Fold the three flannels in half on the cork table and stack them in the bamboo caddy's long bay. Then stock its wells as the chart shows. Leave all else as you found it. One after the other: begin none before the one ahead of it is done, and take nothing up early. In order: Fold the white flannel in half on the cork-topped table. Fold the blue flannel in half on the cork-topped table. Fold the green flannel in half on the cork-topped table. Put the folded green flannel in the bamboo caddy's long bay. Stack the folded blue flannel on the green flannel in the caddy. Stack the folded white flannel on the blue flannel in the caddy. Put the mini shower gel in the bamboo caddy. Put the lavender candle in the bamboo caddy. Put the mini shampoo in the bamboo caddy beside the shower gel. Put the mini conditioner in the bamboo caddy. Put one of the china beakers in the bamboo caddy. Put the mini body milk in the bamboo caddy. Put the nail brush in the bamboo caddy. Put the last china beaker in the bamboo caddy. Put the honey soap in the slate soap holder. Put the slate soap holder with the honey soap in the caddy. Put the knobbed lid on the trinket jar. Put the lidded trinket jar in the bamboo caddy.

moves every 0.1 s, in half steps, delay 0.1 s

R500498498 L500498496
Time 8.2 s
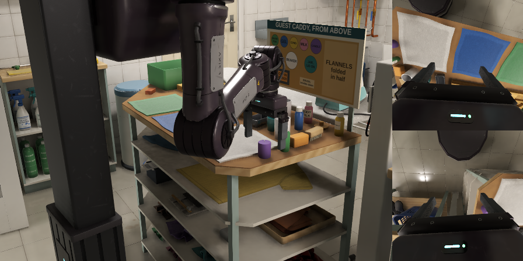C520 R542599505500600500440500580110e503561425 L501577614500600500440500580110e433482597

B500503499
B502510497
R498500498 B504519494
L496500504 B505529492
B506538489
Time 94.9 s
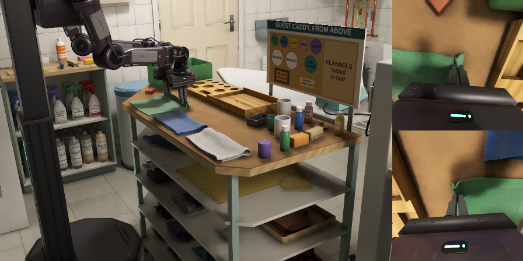C520 R480624694504600502413504451004e417558627 L460624733504600501587496549004e370558713

R488478493504500490500 L488478493506500490500
R486478491506500490500 L486478491506500490500
R484478489507500488500 L482478491507500488500
R482478489507500486500 L480478489507500486500
R480480489509500486500 L480480489507500486500
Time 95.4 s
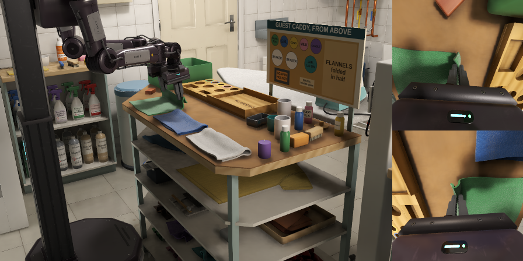C520 R476618691515599508414517452004e412561616 L455618731515599508586483548004e358561713

R479480487509500484500 L478480489509500486500
R477482487509500484500 L476482489511500484500
R475484485509500484500 L475484487511500482500
R475486485511500482500 L473488485509500482500
R473490485511500480500 L473490485511500480500e447492524
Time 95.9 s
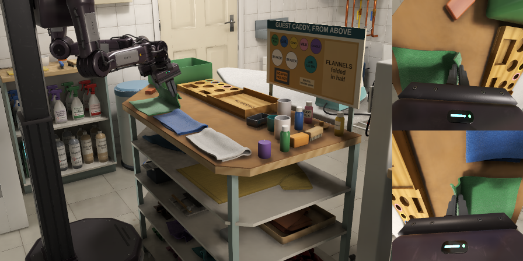C520 R470613688529594516418533454004e409561601 L449614728529594516582467546004e343561718

R471494483511500480500e509488440 L473492485511500480500e449490532
R473496483511500480500e514486445 L471496483511500480500e454486542
R473498485511500478500e522484449 L473500485511500480500e460484544
R473502485511500478500e526482455 L473502485513500481500e468482541
R473506485511500480500 L473504485513500479500e475484533
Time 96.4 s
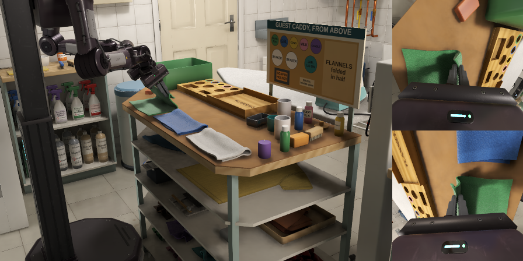C520 R462613684546585526426553459004e413556585 L442613724546585526574447542004e331557728

R475508485511500480500 L473508485513500479500e477486523
R477510485511500478500 L477510487511500480500e481490513
R477512487511500478500 L477512487511500480500
R478512489511500478500 L478514489513500481500
R482514489511500480500 L482514491513500481500
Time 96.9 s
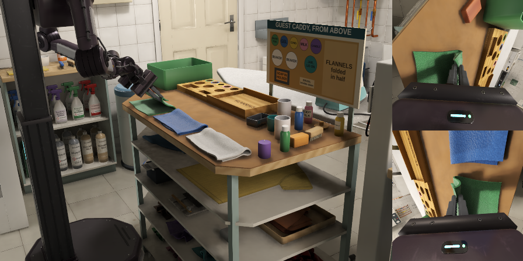C520 R456616680561571534438570465004e413555581 L435616720561571534562430535004e325554731

R484514489511500480500 L484514491511500480500
R484514491511500480500 L484514491509500482500
R486516493509500482500 L486514493509500482500
R488516493509500484500 L488516493511500482500
R490514494509500486500 L490516494509498484500
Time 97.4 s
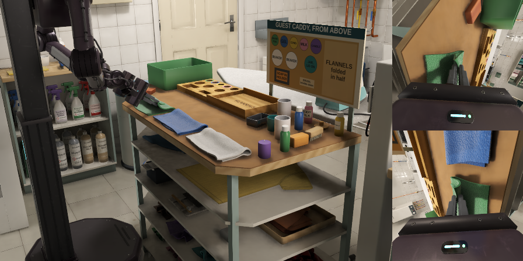C520 R453620678571558539449581471004e410555581 L432620718571558539551419528004e323554729

R494512494509500486500 L492512496507500486500
R494512496507500486500 L494510496507500488500
R494510498505500488500 L494508498506500490500
R496504498 L496504498504500494500
R498500498502500498500
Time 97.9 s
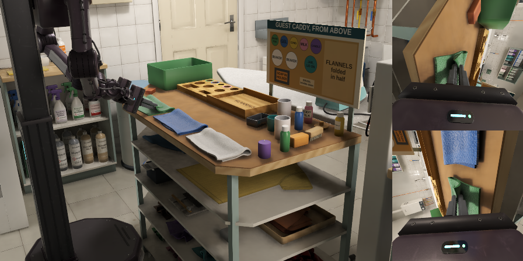C520 R451623677577547543459588476004e407556583 L431623717577547543541412523004e324555725

hold
hold
R498498498 L498500500
R496498498 L496500500
hold
R496498498500500500516 L496496498500500500516
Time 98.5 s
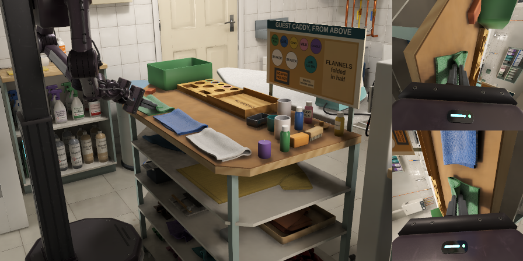C520 R451623677577547543459588477004e407556583 L431623717577547543541412523004e324555725

R494492496 L494490496
R492486494500500500523 L492486496500500498523
R492486496 L492486496
R494490498500500498525 L494490496502500500512
R496492500 L496492498
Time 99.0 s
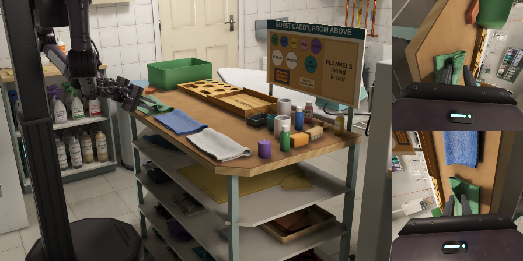C520 R450621676577547543459588477030e407556581 L429621717577547543541412523033e322555726

R496492498 L496492496
R484490491 L482490489
R471488483 L469488483
R463486478 L465486480
R461486478 L465486480
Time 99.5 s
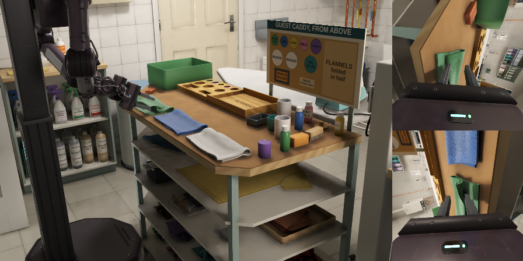C520 R445618674577547543459588477034e405554579 L425618714577547543541412523034e319553725

R465486480 L465488480
R467488483 L465488480
R465488480 L467488481
R467490481e471490483 L469488483
R480492489e474494489 L478492489
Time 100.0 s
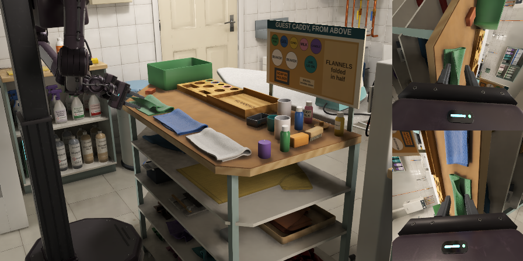C520 R436615669577547543459588477034e399552574 L415615709577547543541412523034e313551724

hold
R500500500 L500500500
hold
hold
hold
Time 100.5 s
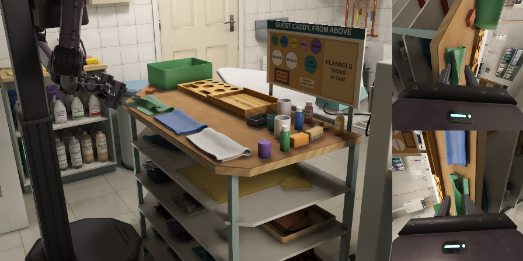C520 R434614668577547543459588477034e398552574 L414615708577547543541412523034e313551724

hold
L500500498
hold
hold
L500498500
hold
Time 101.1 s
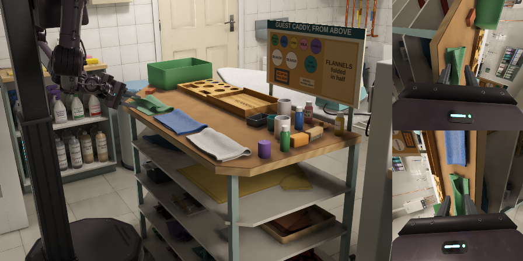C520 R434614668577547543459588477034e398552574 L414615708577547543541412523034e313551724

hold
hold
hold
L500500500
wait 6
R502498502500500504500 L502498500498500502500
R508494506498500506504 L506496504496500506504
R516490511494500510500 L514494509493500512500
R521488515491500516508 L519492513491498516508
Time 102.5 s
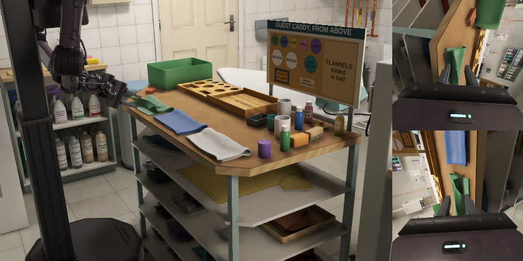C520 R435614669576550542457587475034e399552574 L415614709576550542544414524034e313550726

R527486521491500520500 L523490515489500520500
R529484523489500520509 L527488515487500523512
R529482523487500521500 L529486515485500523500
R529482523487500521504 L527486515485500523504
R531486523489500522500 L527488515487500523500
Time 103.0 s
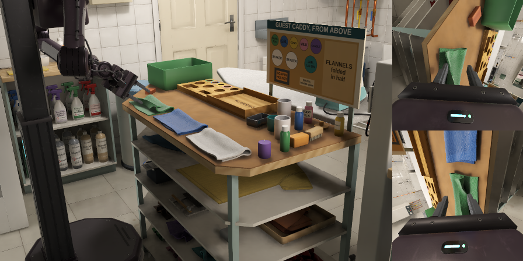C520 R443610675565567536441574467050e404554576 L422611713563569535560428534050e317551729

R533490523489502524500 L527490515487500523500e532510511
R537496524487500525500 L527492515485500525500
R541504526485500525500 L527496515485500525500
R543510526485500525500 L527500515485500525500
R543512526487500525500 L527502515485500525500
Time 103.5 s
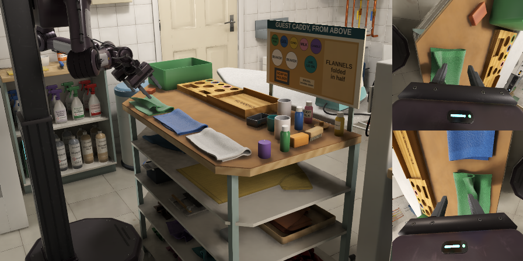C520 R454609682547584526426554459050e408558587 L431609717545586525575449542050e325555729

R541514522487500523500 L523502513487500525500
R533514519489500520500 L522504511487500525500
R521516513493500514500 L520504511487500521500
R512518507496500508500 L516506509487500519500
R504518502498500504500 L512506507489500520500
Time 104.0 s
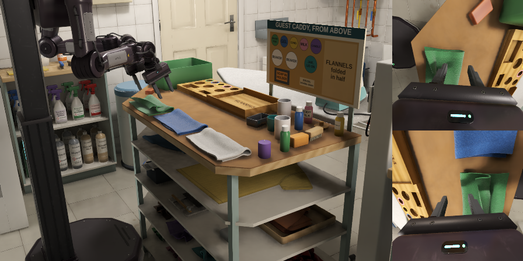C520 R463614687531594517418535455050e405561600 L437611721524596513584473548050e336560716

R500518500 L510506504491500518500
R498520500 L512506507491500516500
R496520500 L512508507489500518500
R496516498 L510506504491500516500
R494514494 L508504504493500512500
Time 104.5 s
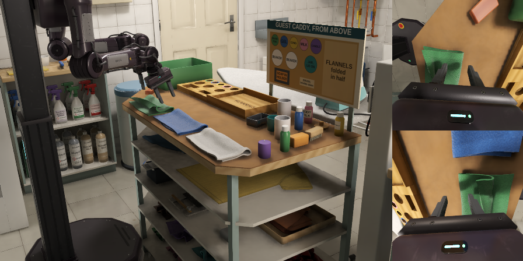C520 R463619688530594517418534455050e403561602 L441613723506600503587493549050e349561711

R488510493 L504502502496500510500
R484506491 L500500500496500506500
R480502489
R479500487 L498500500500500500500
R477498487 L498500500
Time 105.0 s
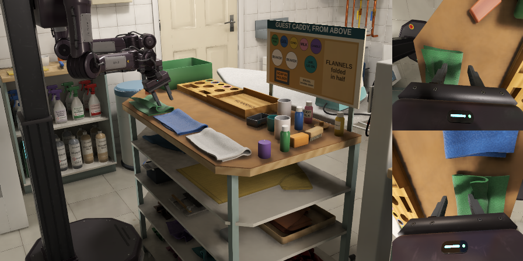C520 R460622686530594517418534455050e401561599 L442614724500600499587500549050e353561711

R476498489
R479500487
R478500489e488498491
R482496489500500502500
R486492489498500504500
